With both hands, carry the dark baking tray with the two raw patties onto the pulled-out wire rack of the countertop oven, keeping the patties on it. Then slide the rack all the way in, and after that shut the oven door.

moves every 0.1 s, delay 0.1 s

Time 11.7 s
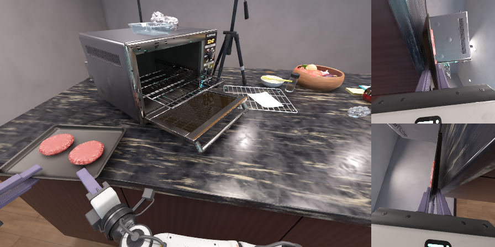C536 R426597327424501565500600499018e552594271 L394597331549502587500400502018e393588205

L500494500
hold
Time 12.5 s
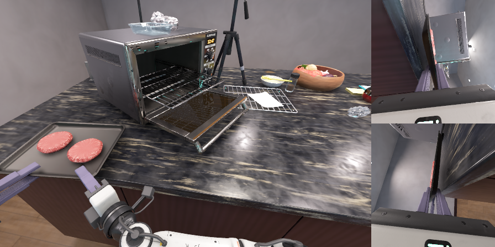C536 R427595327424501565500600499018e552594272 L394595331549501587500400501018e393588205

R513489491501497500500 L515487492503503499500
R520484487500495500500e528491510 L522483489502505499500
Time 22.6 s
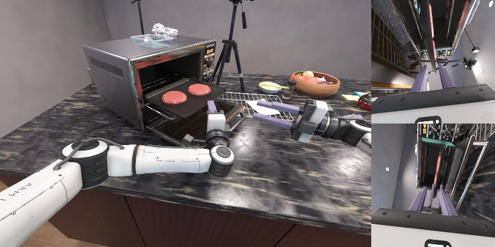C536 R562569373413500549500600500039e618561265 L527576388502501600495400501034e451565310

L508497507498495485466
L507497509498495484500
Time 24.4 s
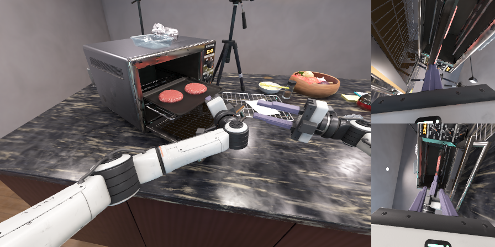C536 R562569373413500549500600500039e618561265 L524574402485512598452412503000e466570305

L476500522499498500500
L481499517
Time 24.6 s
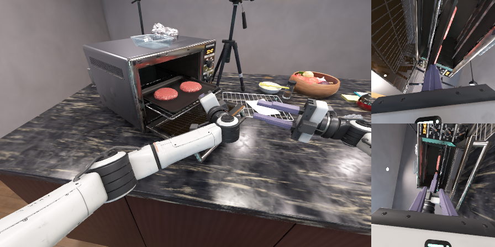C536 R562569373413500549500600500039e618561265 L518574407483513598452412503000e464569306

L488499510499499500500
L504499497
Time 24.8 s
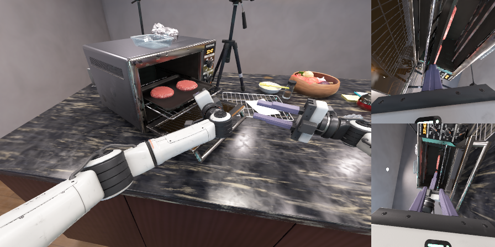C536 R562569373413500549500600500039e618561265 L514573410482514597452413504000e462568307

L518499485
L527501477
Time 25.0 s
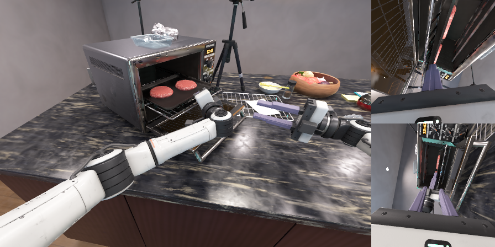C536 R562569373413500549500600500039e619561265 L516573409482514597452413504000e462568306

L528502476e519500493
L521506483e516500494
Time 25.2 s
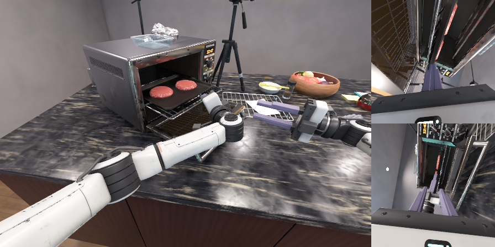C536 R562569373413500549500600500039e618561265 L524574402482514597452413504000e468568304

L510510492e510502496
L498511502e500503499
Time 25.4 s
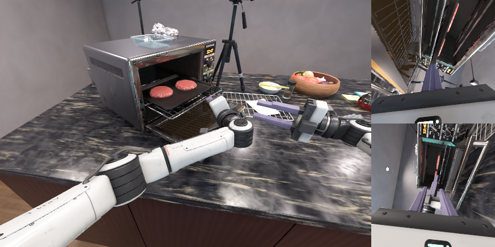C536 R562569373413500549500600500039e618561265 L526576400482514597452413504000e470569303

L489507510e492501503
L480503517e488502505
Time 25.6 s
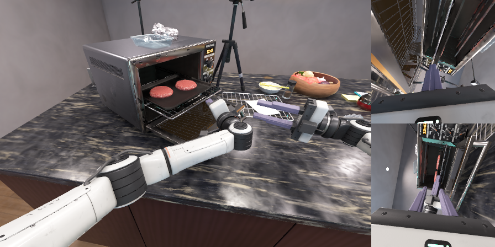C536 R562569373413500549500600500039e618561265 L524577402482514597452412503000e469569304

L476501522e486506502
L471501525
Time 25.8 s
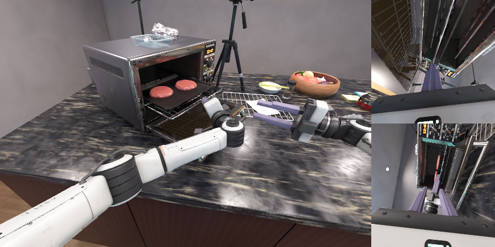C536 R562569373413500549500600500039e618561265 L519578407482514597452413504000e466570304

L467501528
L465501530
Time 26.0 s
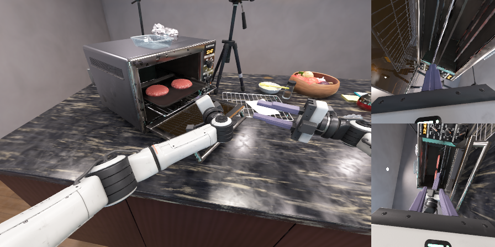C536 R562569373413500549500600500039e618561265 L514578411482514597452413504000e464571305

L466501529
L467501528
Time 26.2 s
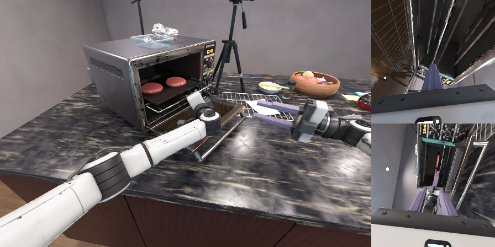C536 R562569373413500549500600500039e618561265 L507578418482514597452413504000e460570306

L469501527
L474500523
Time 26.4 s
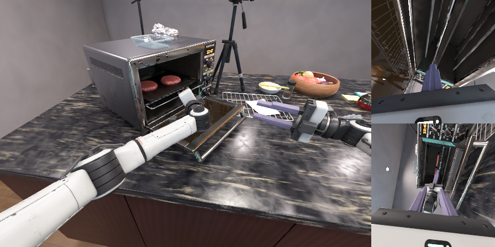C536 R562569373413500549500600500039e618561265 L500578424482514597452412504000e456569308

L479500518
L485500513
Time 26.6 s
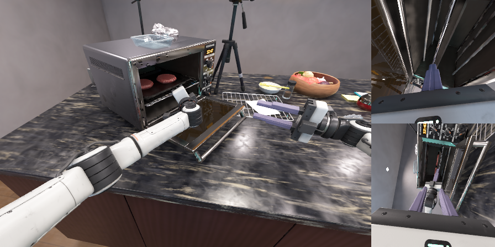C536 R562569373413500549500600500039e618561265 L494578428482514597452413504000e455568308

L489500509
L493499506
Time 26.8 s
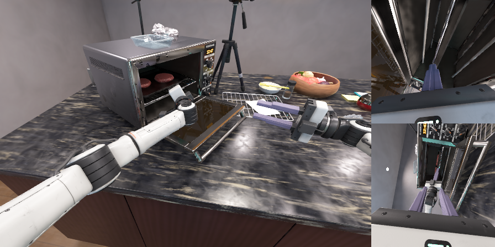C536 R562569373413500549500600500039e618561265 L491578431482514597452413504000e454567309

L495499504
hold
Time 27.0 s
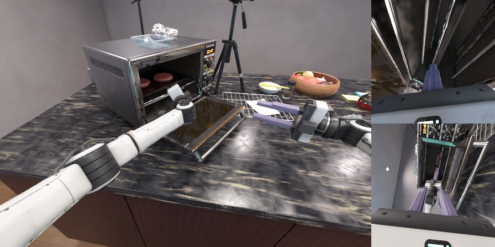C536 R562569373413500549500600500039e618561265 L490578432482514597452413504000e453567309

hold
R496504499499500498500 L497499497
R491508498497500496497 L498498490e489504501
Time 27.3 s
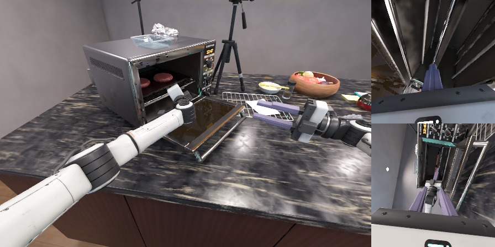C536 R562569373413500549500600500039e619561265 L490578432482514597452413504000e452567309

R484515495494500493500 L502497477501500500500
R478522490492501490500 L505495465501502500500
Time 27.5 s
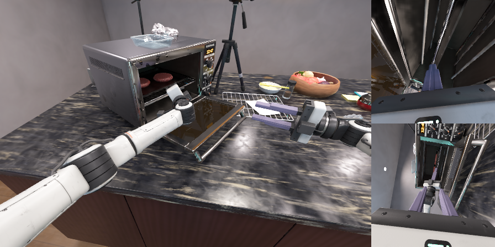C536 R560571372413505549504600497039e620560264 L490577429482514597452413503000e448569309

R475526485490501488495 L503495456501504500500
R472530482489500487496 L500494451501506500500
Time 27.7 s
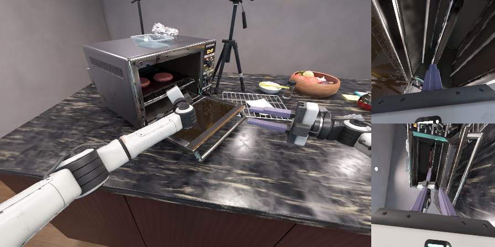C536 R554577370414516549512599490033e622558262 L491576420484513598452413504000e440574307

R471531481489501487500 L496494448501508500500e455515487
R472532480490501488500 L494494448501509500500
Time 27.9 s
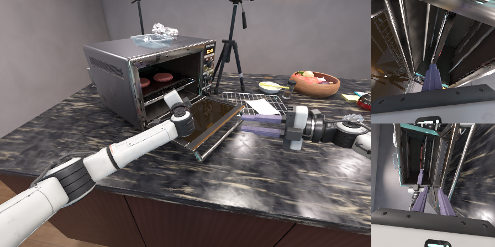C536 R550582367416525548519597484032e623556262 L491575412488513598452413506000e436576305

R473531482490501488500 L490495448501510500500
R473530486490501487500 L485495449502510500500
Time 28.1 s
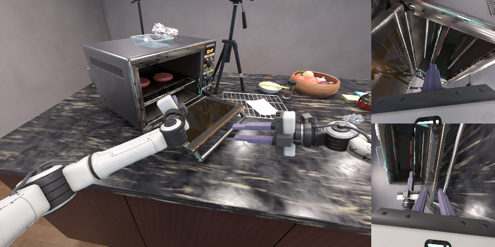C536 R542591361420539546530592474032e624550263 L489573397497512599452413509000e420579300

R474527493491502488500 L480495452502511500500
R477524498492502490500 L476496454502511500500
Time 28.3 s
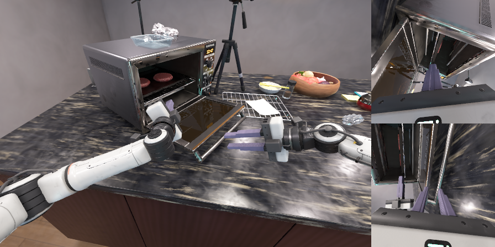C536 R537596359424547544537588469032e623548264 L486573389503511599453412511000e415580297

R481520503494502493500 L472496457502512500500
R483516507497501495500 L469496461502512499500
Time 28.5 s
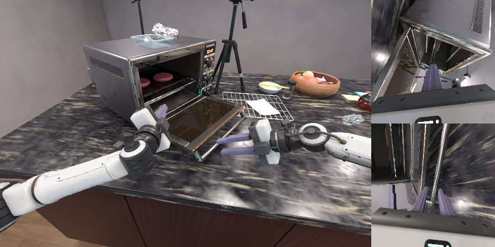C536 R531602359429557541544582462032e618542272 L479572376513510599455412515000e395576287

R484514508 L468497467502511499500
R486512508 L470497474501510500500
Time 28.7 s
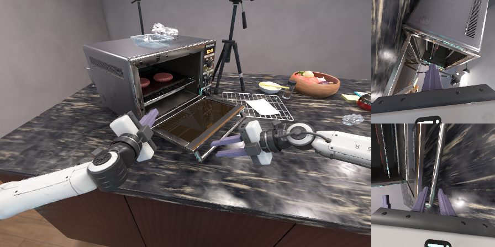C536 R527605360431560541546580461032e614542275 L472571368522508597455412518000e383569277

R490510506 L478498482501508500500
R494506505500501500487 L485498489501506500500
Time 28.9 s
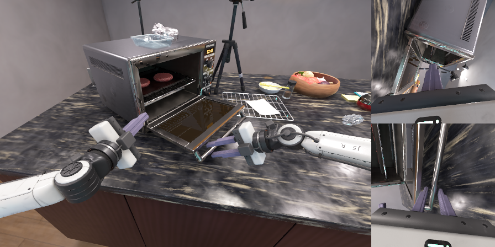C536 R524608362431560541546580461032e612543277 L465570363529508595457412520000e375561270

L491499495
hold
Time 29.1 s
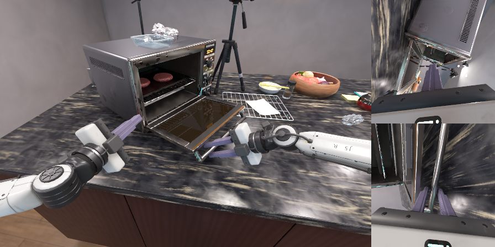C536 R523609363431560541546580460032e611544278 L463570361532507594457412521000e373559267

R500500500 L500501500
L500501500
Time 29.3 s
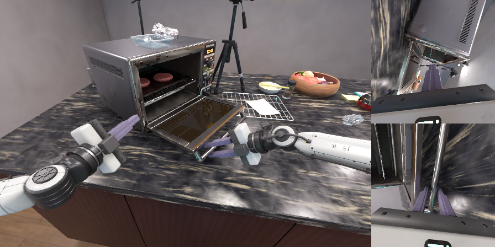C536 R523609363432560541546580460020e611544278 L462570361533507594458412521000e372557266

R499500500
R499500500500500500489
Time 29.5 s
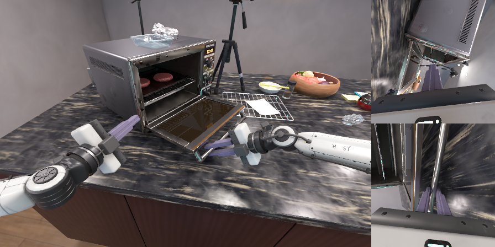C536 R523609363432560541546580460019e611544278 L462570361533507594457412521000e372557266

hold
hold
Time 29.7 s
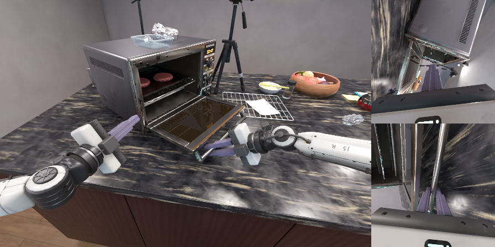C536 R523609363432560541546580460018e611544278 L462570361533507594458412521000e372557266

hold
R500493500
R500485500501500501500
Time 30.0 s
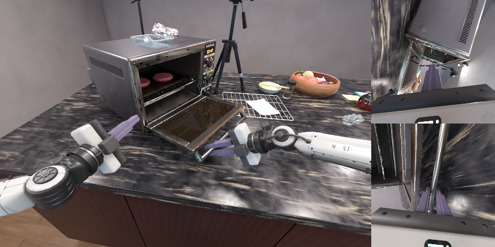C536 R523609363432560541546580460018e611544278 L462570361533507594458412521000e372557266

R499473501502500502500
R497462503503501502500
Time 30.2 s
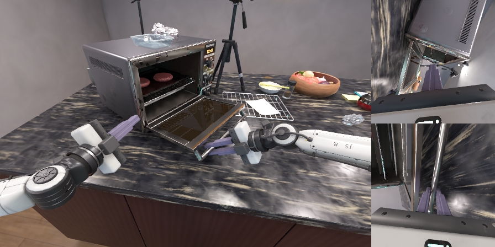C536 R523607363432560541546579460018e611542277 L462570361533507594458412521000e372557266

R494453505503501503500
R491450508503501503500 L499500500
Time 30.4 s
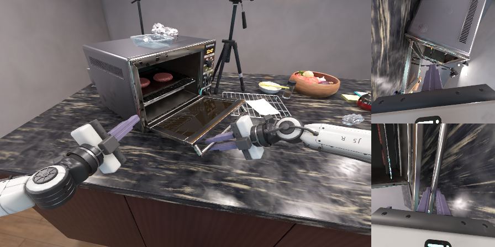C536 R523597363431558543544581461018e612535276 L462570361533507594458412521000e372557266

R488450510504501503500
R485449513505501504500
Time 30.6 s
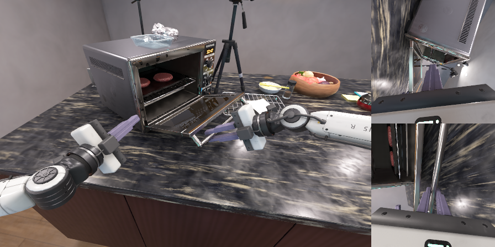C536 R521586365431557544543582462018e612529277 L462570361533507594458412521000e372557266

R482452516504501504500
R480454518504501504500
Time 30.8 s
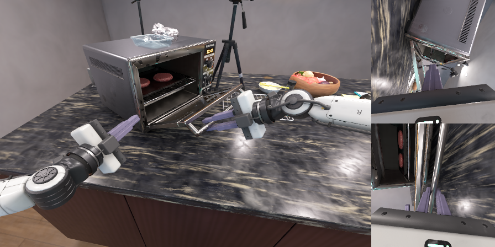C536 R519578367430555546542583463019e611527277 L462570361533507594458412521000e372557266

R477457520504501504500
R476459522504501503500
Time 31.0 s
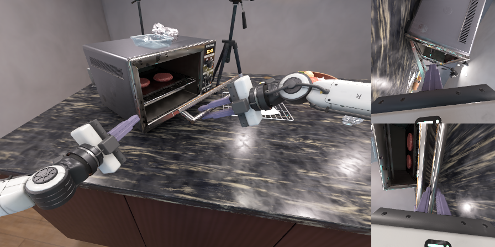C536 R515568370429552547540585465018e608524279 L462570361532507594458412521000e372557266

R474463523503501503500
R471464526504501504500
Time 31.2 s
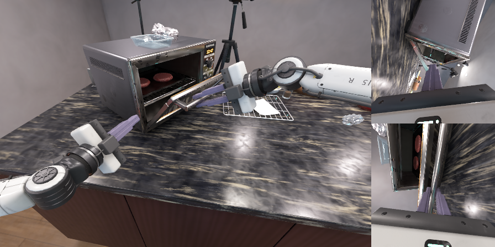C536 R508558376429550549538586467018e599520284 L462570361532507594458412521000e372557266

R471469526504502504500
R472474525504502504500
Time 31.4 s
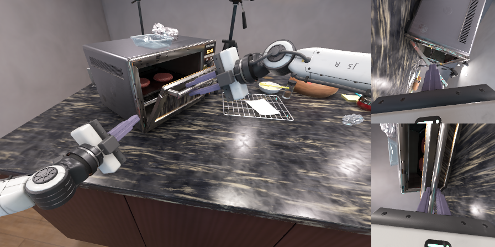C536 R502550382428548550536588468019e592519287 L462570361532507594458412521000e372557266

R474479523504501503500
R477483520503501503500
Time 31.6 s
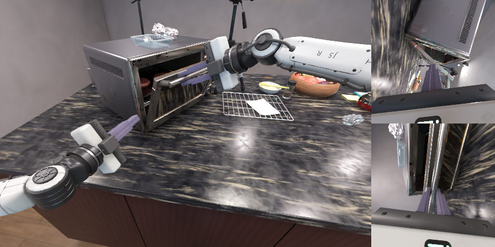C536 R496545387427545552534589470018e585519290 L462570361532507594458412521000e372557266

R480487518502501502500
R483491515502501502500
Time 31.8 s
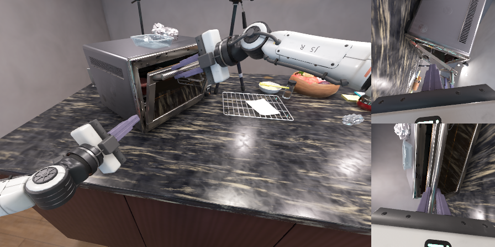C536 R491541391427543554532590472018e578520292 L462570361532507594458412521000e372557266

R485493513
R486494512502500502500
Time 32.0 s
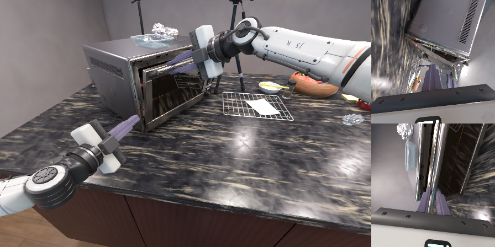C536 R488540394427543554532590472018e575520293 L462570361532507594458412521000e372557266

R488495511502500502500
R490496509502501502500
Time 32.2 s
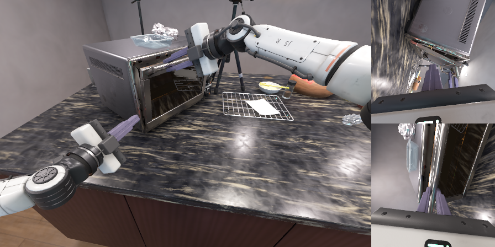C536 R485539397427542554532591472018e567521294 L462570361532507594458412521000e372557266

R492497508502501502500
R493497507
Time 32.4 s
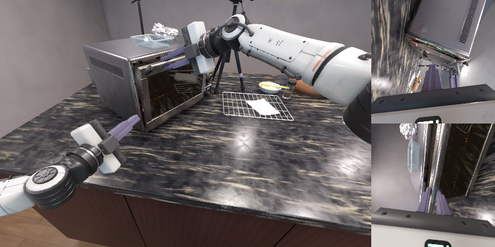C536 R483538398427541555531591473018e565521294 L462570361532507594458412521000e372557266

R494498505
R495498504501500502510
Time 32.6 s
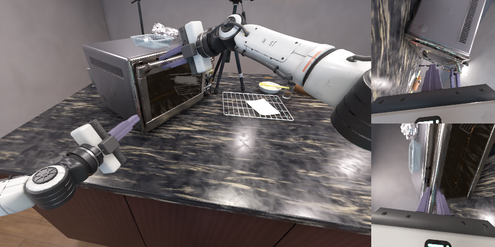C536 R482538400427540555530591473019e561522295 L462570361532507594458412521000e372557266

R499499501501500501504
R498499502
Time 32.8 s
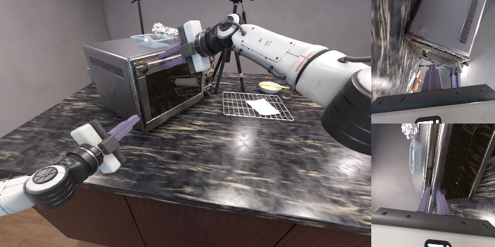C536 R481537401427539555530592474019e558523295 L462570361533507594458412521000e372557266

hold
hold
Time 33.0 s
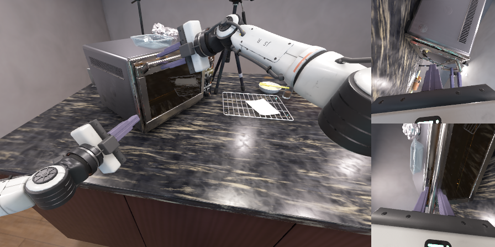C536 R480537401426539555530592474029e557523295 L462570361533507594458412521000e372557266

hold
R501500500500500500513
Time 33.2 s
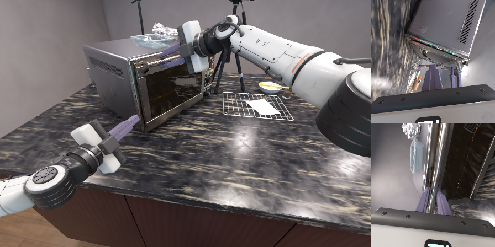C536 R480537401426539556529592474023e557523295 L462570361533507594458412521000e372557266

hold
hold
